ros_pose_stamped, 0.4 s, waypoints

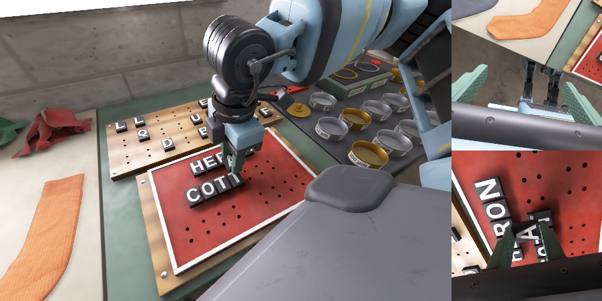R 397 -205 876, 1 1 -100, -98 19 -1, 37. L 377 210 1134, 0 0 -100, 0 -100 0, 110. Base. Head -38 48. Camera 216 -49 1171, 53 -41 -74, -61 -79 0
right_pose: {position: {x: 0.3975, y: -0.2053, z: 0.8762}, orientation: {x: -0.635, y: 0.772, z: 0.001, w: 0.006}}
right_gripper: {position: 0.0368}
left_pose: {position: {x: 0.3775, y: 0.2096, z: 1.1342}, orientation: {x: 1.000, y: 0.000, z: 0.000, w: 0.002}}
left_gripper: {position: 0.1100}
base: {forward: 0.0000, left: 0.0000, turn_left: 0.000}
head: {pan: -0.662, tilt: 0.838}

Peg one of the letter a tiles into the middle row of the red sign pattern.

right_pose: {position: {x: 0.3695, y: -0.2296, z: 0.8639}, orientation: {x: -0.635, y: 0.773, z: 0.003, w: 0.001}}
right_gripper: {position: 0.0268}
left_pose: {position: {x: 0.3778, y: 0.2098, z: 1.1339}, orientation: {x: 1.000, y: 0.000, z: 0.000, w: 0.001}}
base: {forward: 0.0001, left: 0.0001, turn_left: 0.001}
